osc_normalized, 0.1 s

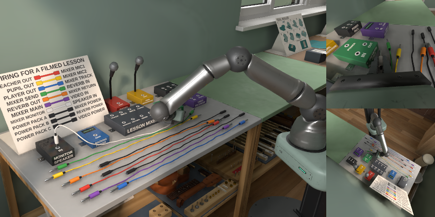R 511 -295 23, -61 -65 -45, -73 68 0, 13. Base. Camera 994 938 687, -28 -86 -43, -95 30 3

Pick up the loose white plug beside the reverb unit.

[0.001, -0.001, 0.097, -0.027, 0.044, 0.063, 1.00, 0.000, 0.000, 0.000]
